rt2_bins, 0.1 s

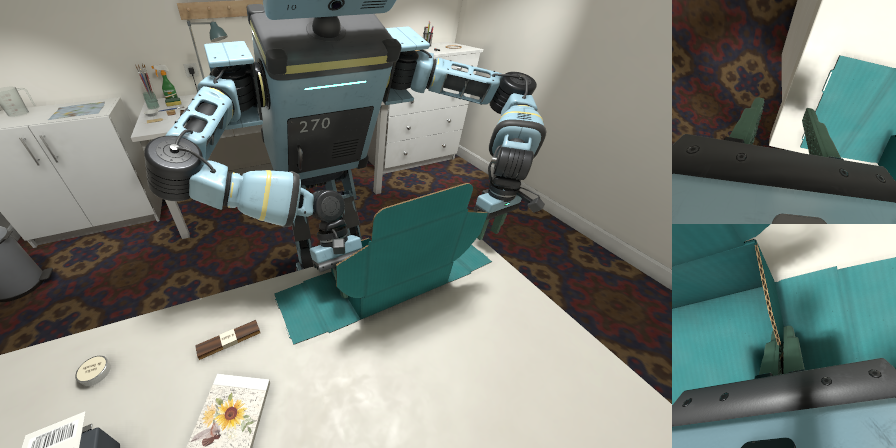R 514 -123 819, 49 3 -87, 7 -100 0, 3. L 480 317 834, 1 -2 -100, 8 -100 2, 50. Base. Camera 954 -304 1391, -74 27 -62, 36 93 -2

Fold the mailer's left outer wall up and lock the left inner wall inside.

0 128 128 128 128 128 128 255 127 128 123 129 128 127 140 128 128 128
